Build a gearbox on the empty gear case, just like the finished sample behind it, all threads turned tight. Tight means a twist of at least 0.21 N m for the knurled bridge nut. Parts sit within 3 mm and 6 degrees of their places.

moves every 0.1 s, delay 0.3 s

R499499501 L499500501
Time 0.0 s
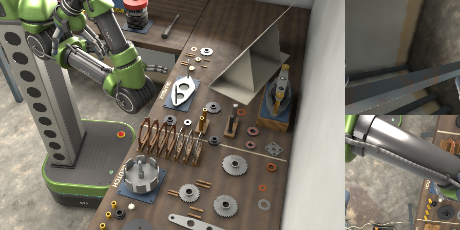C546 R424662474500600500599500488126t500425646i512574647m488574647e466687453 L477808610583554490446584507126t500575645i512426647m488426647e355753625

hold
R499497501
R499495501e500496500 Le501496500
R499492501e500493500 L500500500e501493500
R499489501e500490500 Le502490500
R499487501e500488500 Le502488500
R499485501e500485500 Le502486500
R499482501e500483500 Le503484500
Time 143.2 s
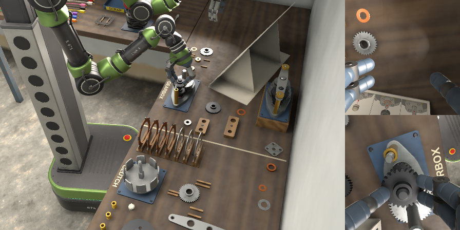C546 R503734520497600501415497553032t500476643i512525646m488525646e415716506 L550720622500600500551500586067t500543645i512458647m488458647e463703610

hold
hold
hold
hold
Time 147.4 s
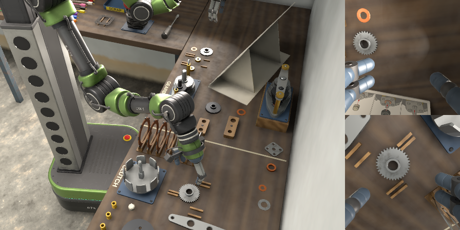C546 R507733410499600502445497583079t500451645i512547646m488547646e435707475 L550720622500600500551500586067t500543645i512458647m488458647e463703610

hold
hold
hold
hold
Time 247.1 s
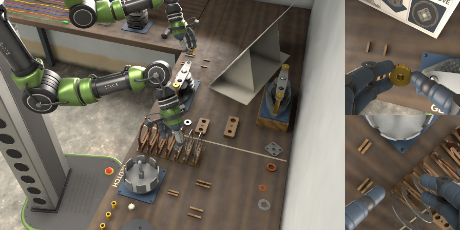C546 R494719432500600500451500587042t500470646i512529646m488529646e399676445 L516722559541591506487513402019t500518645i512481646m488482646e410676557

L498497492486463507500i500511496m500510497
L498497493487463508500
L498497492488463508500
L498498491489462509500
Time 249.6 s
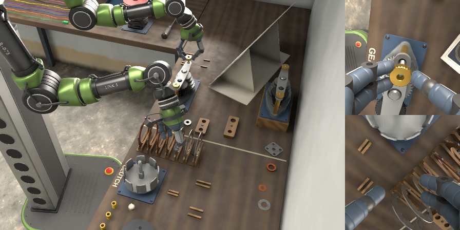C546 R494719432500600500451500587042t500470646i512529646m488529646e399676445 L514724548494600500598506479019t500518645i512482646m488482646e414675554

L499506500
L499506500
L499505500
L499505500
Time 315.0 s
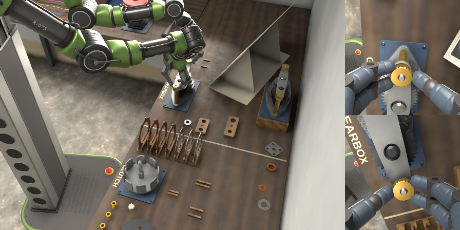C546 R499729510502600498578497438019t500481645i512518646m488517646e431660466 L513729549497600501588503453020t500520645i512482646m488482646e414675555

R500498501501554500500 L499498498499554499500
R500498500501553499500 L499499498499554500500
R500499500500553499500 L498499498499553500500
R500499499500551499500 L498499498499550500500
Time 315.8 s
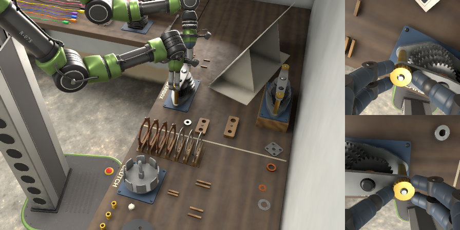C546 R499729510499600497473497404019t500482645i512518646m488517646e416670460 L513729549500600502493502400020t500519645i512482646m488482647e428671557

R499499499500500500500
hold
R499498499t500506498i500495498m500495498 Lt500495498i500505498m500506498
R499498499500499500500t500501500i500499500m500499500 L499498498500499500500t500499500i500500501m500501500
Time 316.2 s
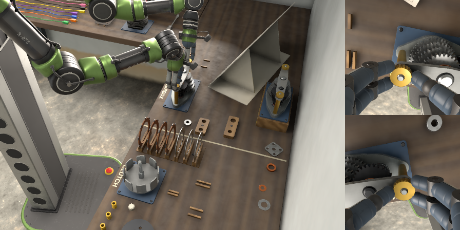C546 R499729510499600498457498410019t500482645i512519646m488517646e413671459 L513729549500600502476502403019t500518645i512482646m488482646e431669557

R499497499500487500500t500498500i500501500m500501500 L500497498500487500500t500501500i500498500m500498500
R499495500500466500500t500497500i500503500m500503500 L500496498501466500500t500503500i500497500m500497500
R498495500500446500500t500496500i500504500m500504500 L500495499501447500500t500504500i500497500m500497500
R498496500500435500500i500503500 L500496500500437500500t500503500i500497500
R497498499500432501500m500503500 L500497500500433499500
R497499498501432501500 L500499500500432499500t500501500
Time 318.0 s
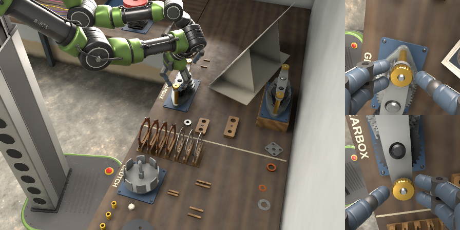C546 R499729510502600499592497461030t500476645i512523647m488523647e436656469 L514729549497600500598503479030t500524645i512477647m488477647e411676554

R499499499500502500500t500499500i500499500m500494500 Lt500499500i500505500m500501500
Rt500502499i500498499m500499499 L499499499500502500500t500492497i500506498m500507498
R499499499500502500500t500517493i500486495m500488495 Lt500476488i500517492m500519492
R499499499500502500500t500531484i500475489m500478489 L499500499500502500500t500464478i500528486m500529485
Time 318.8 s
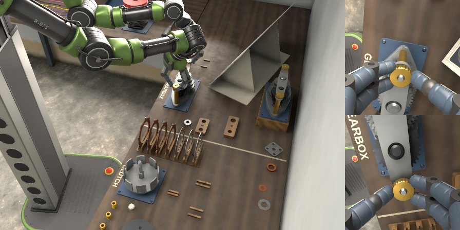C546 R499729510502600499591498458017t500482644i512517647m488516646e436656469 L514729549497600500597503475017t500517644i512484646m488483647e412676554

R499498500500529500500 L499498498500529499500t500463477
R499498500500539500500t500537477 L499498498500539499500
R500497500501543500500 L499498498500543500500
R500497500501544500500 L498498498500544499500
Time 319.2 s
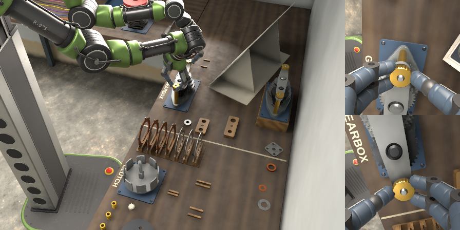C546 R499729510503600498584497445016t500483644i512517646m488515646e433659467 L514729549497600501592503461017t500517644i512484646m488483646e412676554

R500498500501544500500 L498498498499545499500
R500498500501544500500 L498498498499545499500
R500497500501544500500 L498498498499545500500
R500497500501544499500 L498498498499544500500
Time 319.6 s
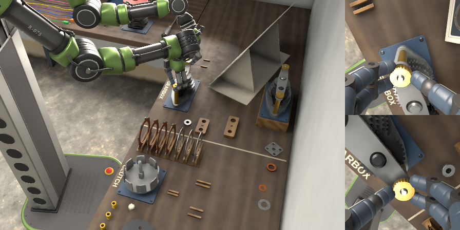C546 R499729510501600497552497415016t500483644i512517646m488515646e428663464 L514729549498600502567503426017t500517644i512484646m488483646e416675555

R500498500500544499500 L498498498499544500500
R500498500500544499500 L498498499499544500500
R500498499501542500500 L498498499499542500500
R500498499501530499500 L498498499500530500500
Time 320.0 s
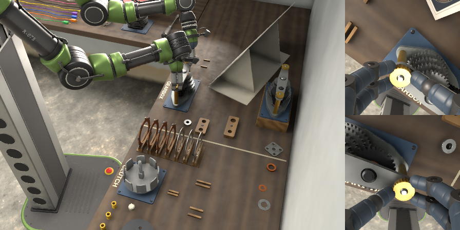C546 R499729510500600497503497400016t500483644i512517647m488516646e421667461 L513729548499600502521503402017t500517644i512484646m488483647e423673557

L499498499500516500500
hold
hold
hold
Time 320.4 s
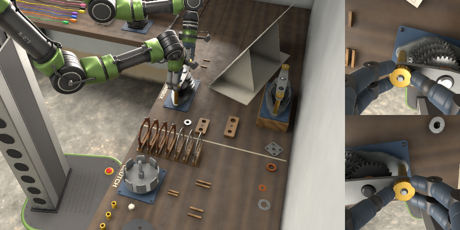C546 R499729510499600497461497408016t500483644i512517647m488516646e414670459 L513729548500600502478502403017t500517644i512484646m488483647e430670557

hold
hold
L499497499
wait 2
R499497499t500528485i500474488m500477489 Lt500471485i500524489m500526488
R499497499500498500500t500510496i500491497m500492497 L499496498500499500500t500490496i500509497m500509497
Rt500499500i500501500m500501500 Lt500501500i500499500m500499500
R499497499500494500500t500498500i500502500m500502500 L500496498500495500500t500502500i500498500m500498500
R499496499500476500500t500497500i500502500m500502500 L500495499500477500500t500503500i500498500m500498500
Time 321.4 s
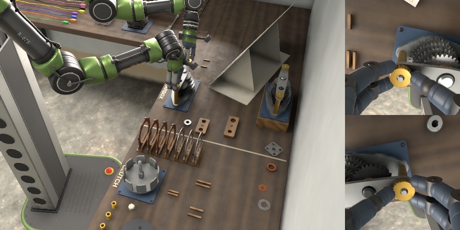C546 R499729510499600497459497409017t500482644i512518647m488516646e414671459 L513729548500600503476502403018t500518645i512483646m488482647e431670557

R498495499500456500500t500497500i500502500m500502500 L500495499500456500500t500503500i500497500m500497500
R498495499500441501500 L500496499500441500500t500503500
R497497500501435501500t500499500 L500497499500434500500t500501500
R497498499501433501500i500502500m500503500 L500498500500432499500t500501500i500498499m500499499
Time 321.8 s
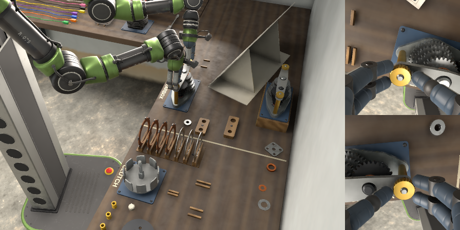C546 R499728510500600497480497402024t500479644i512521647m488520646e416669460 L514728548499600503498503400025t500521645i512480647m488478647e428671557

R497499499501432501500t500499501 L499499500500432499500t500501500
R498501498501432501500t500498501 L498501501500432499500t500502501i500499500
R499503498500436501500 L498503500500436499500
R499503498500455501500m500501500 L499503500500455498500
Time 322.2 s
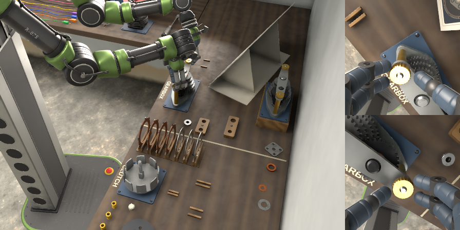C546 R499728510502600497545497411027t500478644i512522647m488521646e425665462 L514727549497600502561504421028t500523645i512478646m488477647e420674556

R499501499500476501500 L499501499500476498500
hold
hold
hold
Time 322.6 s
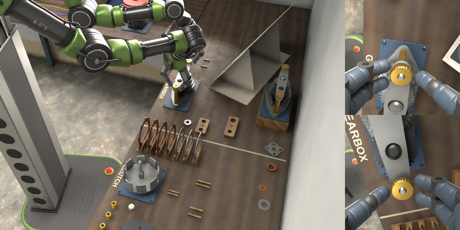C546 R499729509502600499591497459030t500476645i512523647m488523647e436656469 L514729549497600500597503477030t500524646i512477647m488477646e411676554

L499499499
Rt500504500i500494499m500495500 Lt500494500i500505500m500504500
R499499500
R499499500500501499500t500504500i500494499m500495500 L499499499500501500500t500494500i500505500m500504500
R499499500500502499500t500499500i500495500m500495500 L499499499500502500500i500505500m500504500
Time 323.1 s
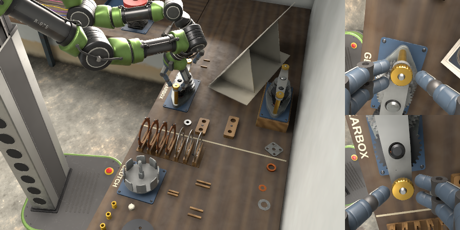C546 R499729509502600499592498461030t500476645i512523647m488523647e436656469 L514729549497600500598502479030t500524646i512477647m488477646e411676554

Rt500499500i500501500m500495500 Lt500500499i500500499m500504500
R498499499501502500500t500501500i500499500m500499500 L498499499500502500500t500491497i500506498m500505499
Rt500516494i500488495m500489495 L499499499500502500500t500475488i500518492m500516493
R498499499500502500500t500528487i500478491m500479491 L499499499500502500500t500464479i500529487m500526488
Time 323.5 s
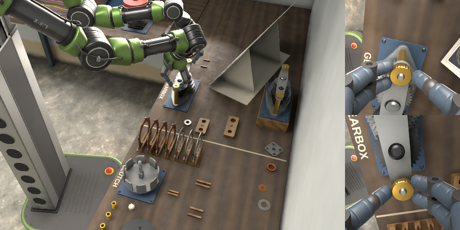C546 R499729510503600499592497460023t500478646i512518647m488518647e436656469 L514729549497600500597503477022t500520646i512481647m488481647e411676554

R499499499500502500500t500525488m500480491 L498499499500502500500t500464478i500529486m500527487
R499498500500502500500t500527486i500477490m500478490 L498498499500502500500t500464477i500530485m500529486
R499498500500509500500t500528485i500476489m500477489 L498498499500509500500t500463476i500531484m500530484
R499498500500521500500t500532482i500473487m500474487 L498498499500521500500
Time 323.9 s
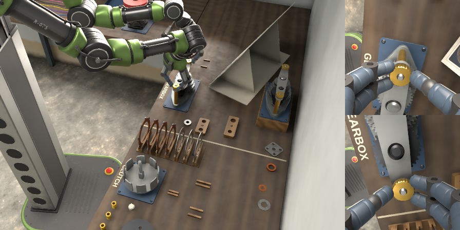C546 R499729510502600499591497458018t500481644i512517646m488516646e435657468 L514729549497600500597503475017t500517644i512483646m488482646e411676554

R499498500500532500500t500535479i500471485m500471485 L498498498500533500500m500530485
R498498500500538500500t500536477i500470484m500470484 L498498498500540500500
R498498499501540500500t500536478i500471485m500469484 L498498499500543499500
R499498499501540500500 L499498499499544499500
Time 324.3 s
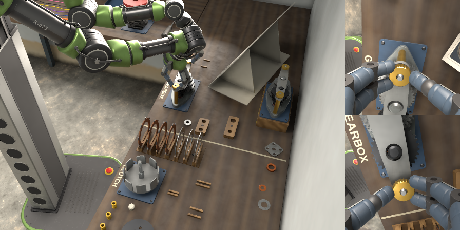C546 R499729510502600498584497446017t500482644i512516646m488516646e433659467 L514729549497600500593503462017t500516644i512483646m488483646e413675554

R499498499501534500500 L499498500499536499500
R499498500500521500500 L499498500499523499500
R499498500500510500500
hold
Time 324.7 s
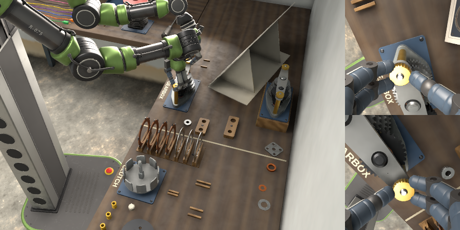C546 R499729510501600498557497418016t500482644i512516646m488516646e428663464 L514729548497600502569503428016t500516644i512482646m488484645e416675555

hold
L500498500500501500500
hold
hold
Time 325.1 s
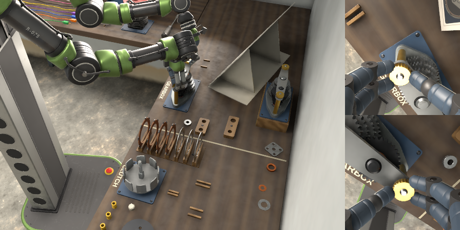C546 R499729510501600497541497409016t500482644i512516646m488516646e426664463 L513729548498600502554502416016t500516644i512482646m488483645e418674556

hold
R498497500i500469484
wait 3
R499497500500512500500 L500498500500512499500t500464477i500533483
R499497500500525500500 L499498500500525499500
R499497500501534499500 L499498500500534500500
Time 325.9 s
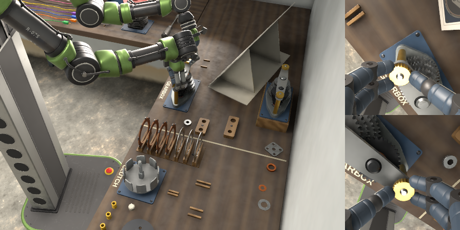C546 R499729510501600497541497409016t500482644i512516646m488516646e426664463 L513729548498600502554503416016t500516644i512482646m488483645e418674556

R499497500501535499500 L500498500500535500500
R499497500501525500500 L500498500500526500500
hold
hold
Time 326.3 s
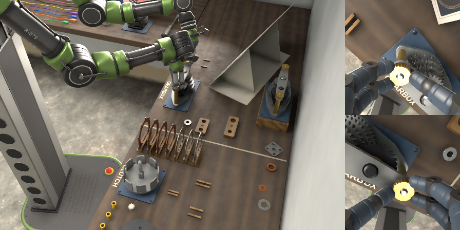C546 R499729510500600497520497402016t500482644i512516646m488516646e422666461 L513729548499600502535503406016t500516644i512482646m488484645e421673556

hold
hold
R499497500500511500500 L500498500499511499500
R499497500500519500500 L500498499499519499500
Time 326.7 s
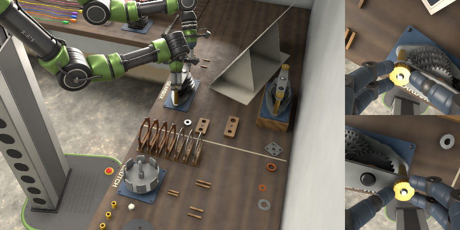C546 R499729510500600497499497400016t500482644i512516646m488516646e419668460 L513729548499600503514503401016t500516644i512482646m488484645e425672557

R499497500500518499500 L500498499499518499500
L500498499500511500500
L501498499500505500500
R499497500501502500500t500535479i500469483
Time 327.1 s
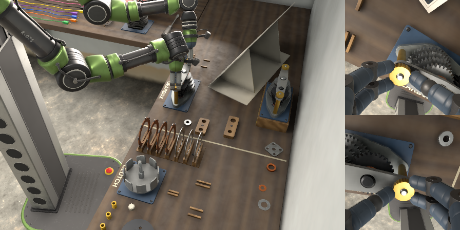C546 R499729510499600497490497401016t500482644i512516646m488516646e418669460 L513729548499600502505502400016t500516644i512482646m488484645e426672557

hold
hold
hold
R499497501500510500500 L500498499500511499500
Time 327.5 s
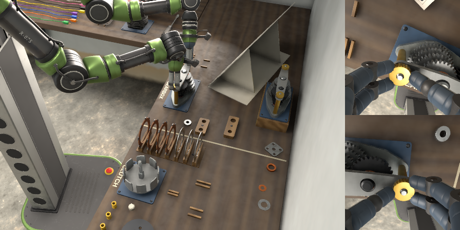C546 R499729510500600497482497402016t500482644i512516646m488516646e417669460 L513729548499600502496502400016t500516644i512482646m488484645e428671557

R499497501500518500500 L500498499500519499500t500464478m500529485
R499497501500518500500 L500498499500518499500
hold
hold
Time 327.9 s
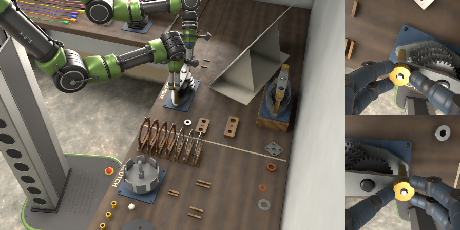C546 R499729510499600497479497402016t500482644i512516646m488516646e416669460 L513729548499600502494502400016t500516644i512482646m488484645e428671557

L501498499499503500500
hold
hold
hold
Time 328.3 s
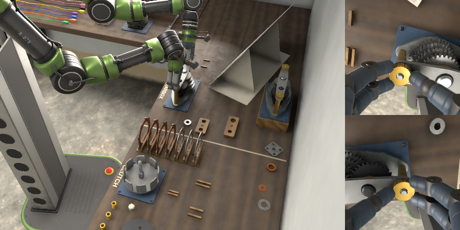C546 R499729510499600497465497406016t500482644i512516646m488516646e415670460 L513729548500600502480502402016t500516644i512482646m488484645e430670557

L501497499t500481491i500518493m500515494
L501497499500501499500t500499500i500501500m500501500
L501497499500500499500t500501500i500499500m500499500
L501497499500496499500t500502500i500498500m500497500
L501496499500478500500t500503500i500497500m500497500
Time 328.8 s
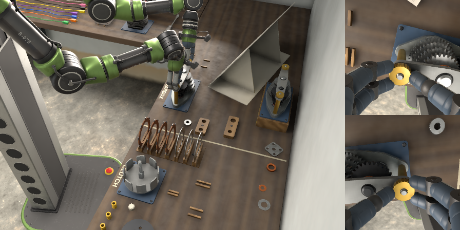C546 R499729510499600497465497406016t500482644i512516646m488516646e415670460 L513729548500600502480502402018t500517644i512481646m488483646e430670557

L501495499501458500500
L500495499501442500500i500499500m500500499
L499496499500436500500
L499497500500434499500
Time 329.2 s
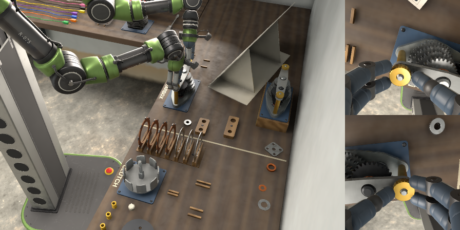C546 R499729510499600497465497406016t500482644i512516646m488516646e415670460 L514728548499600502501502400026t500521645i512478647m488478646e427671557

L499499501500434499500t500501500
L498502501500434499500t500502500i500499500m500498501
L498504500500437499500
L498503500500455498500t500502501m500498501
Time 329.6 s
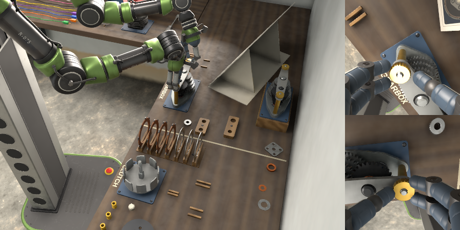C546 R499729510499600497465497406016t500482644i512516646m488516646e415670460 L514727549497600502562504422026t500521645i512477647m488479645e419674556

Rt500534480i500468482 L499501499500476498500
hold
hold
hold
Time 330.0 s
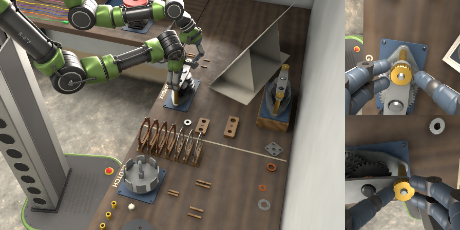C546 R499729510499600497465497406016t500482644i512516646m488516646e415670460 L514729549497600500597503475029t500524645i512477647m488477646e412676554

hold
hold
hold
L498500501
L497500501
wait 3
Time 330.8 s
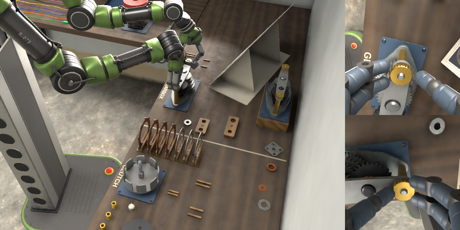C546 R499729510499600497465497406016t500482644i512516646m488516646e415670460 L514729549497600500598503479030t500524646i512477647m488477646e411676554

R499497500501511499500 Lt500495500i500504500m500504500
R499497500501519499500 L500499500500501500500t500494500i500505500m500505500
R499497501500518500500 Lt500494500i500505500
R498498501500511500500 L499499500500502500500t500500499i500505500m500505500
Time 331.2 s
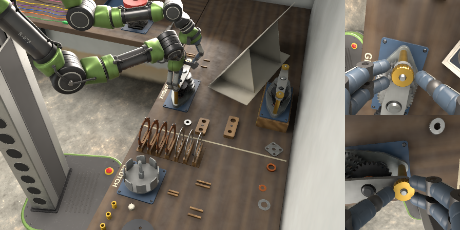C546 R499729510499600497465497407016t500482644i512516646m488516646e414670459 L513729549497600500598503479030t500524646i512477647m488477646e411676554

Rt500533481m500467482 Li500505500m500501500
Rt500531483m500465481 L498499500500502500500t500490497i500506498m500506498
Rt500529482i500472485m500468483 L499499500t500473488i500517493m500517493
L500499500499502500500t500467484i500521490m500522490
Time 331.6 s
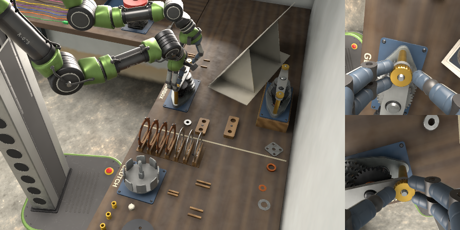C546 R500728510499600498449498414011t500488641i512514645m488518647e413671459 L513729549497600501597503477022t500521646i512481647m488481647e411676554

Lt500468483i500523489m500523490
L498498500500504500500t500466480i500526487m500526487
L498498500500514500500t500464477i500529485m500529485
L498498500500524500500t500462476i500530484m500530484
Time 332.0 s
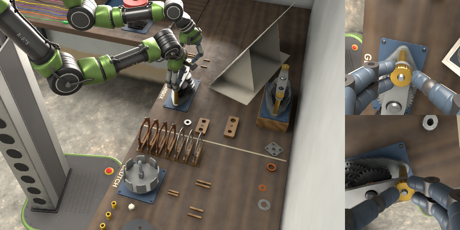C546 R500728510500600498449498414011t500488641i512514645m488518647e413671459 L514729549497600500597503476018t500518645i512483646m488483646e411676554

L498498500500522500500m500530485
Lt500463476
hold
hold
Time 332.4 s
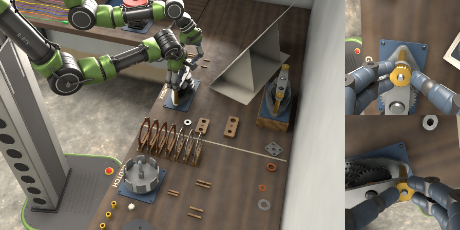C546 R500728510500600498449498414011t500488641i512514645m488518647e413671459 L514729549497600501591503460017t500517644i512483646m488484646e413675554

hold
L499498501500511499500t500463477i500532483m500528486
L499498501500519499500
L499498502500519499500
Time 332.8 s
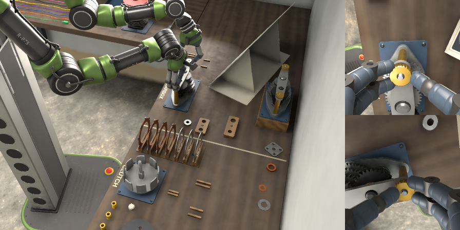C546 R500728510500600498449498414011t500488641i512514645m488518647e413671459 L514729548497600501589503454016t500517644i512482646m488484645e413675554

hold
Li500534482m500525487
hold
hold
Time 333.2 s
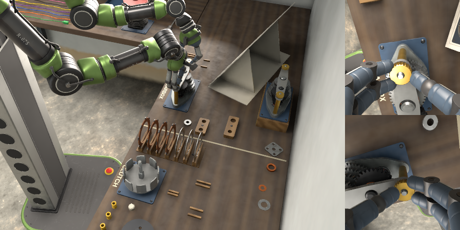C546 R500728510500600498449498414011t500488641i512514645m488518647e413671459 L513729548497600501581503442016t500517644i512481646m488486645e414675555

L501498504500500500500t500471484i500527487m500518491
L501497504500499500500t500490496i500510497m500506498
Lt500501500i500499500m500499500
L500498504500499499500t500502500i500498500m500498500
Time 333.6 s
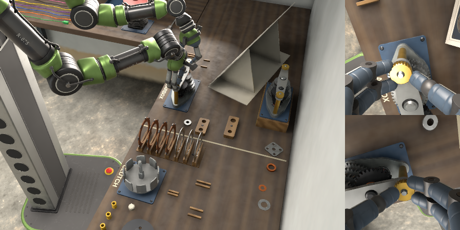C546 R500728510500600498449498414011t500488641i512514645m488518647e413671459 L513729548497600501579503438015t500516644i512481646m488487645e414675555

L500498503500498499500t500502500i500497500m500498500
L500498503500496500500t500503500i500496500m500498499
L500496502500487500500t500508500i500494500m500490500
L500495501500477500500t500510500m500488500
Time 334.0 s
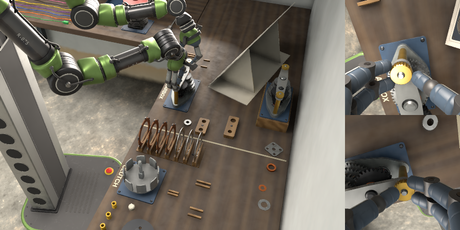C546 R500728510500600498449498414011t500488641i512514645m488518647e413671459 L513729548498600501580503440022t500520645i512478647m488483646e414675555

L499498501500469500500t500506501m500489501
L499502501500467500500i500499500m500496501
L499503501500476499500
Lm500501500
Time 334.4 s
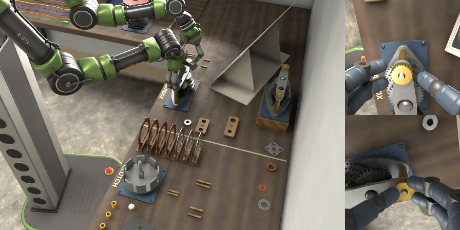C546 R500728510500600498449498414011t500488641i512514645m488518647e413671459 L513728549497600501589503454038t500528645i512473647m488474646e413675555

Lm500501500
L499499500500499500500
hold
hold
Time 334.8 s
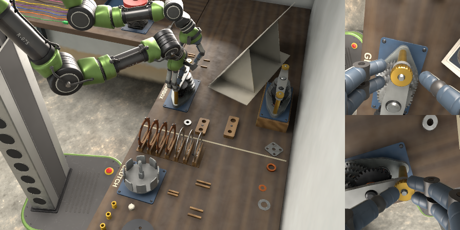C546 R500728510500600498449498414011t500488641i512514645m488518647e413671459 L514729549497600500598502478040t500529646i512472647m488472647e411676554

hold
Lt500495500i500505500m500505500
L498500501500501500500
Lt500495500i500505500m500505500
L498500501500502500500t500495500i500506500m500505500
